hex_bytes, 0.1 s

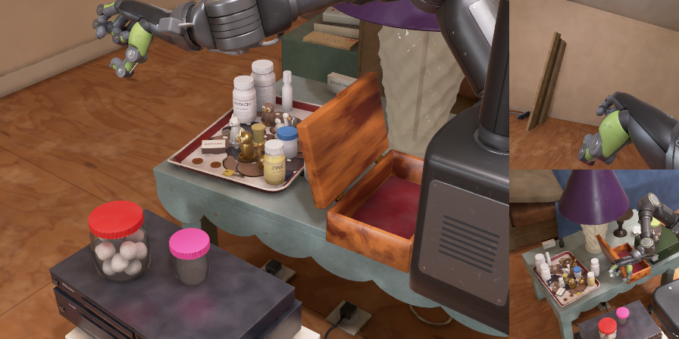R -224 359 886, -72 69 0, -47 -49 74, 28, tips 18 20 99, 20 77 97, 6 50 70, -12 46 63, -26 44 57. Camera 1190, -1 54 84, 100 3 0

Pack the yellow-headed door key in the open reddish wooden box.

7B286689780789B76FAB57FE7FF7EE7F682580880280081180080D80A800800800
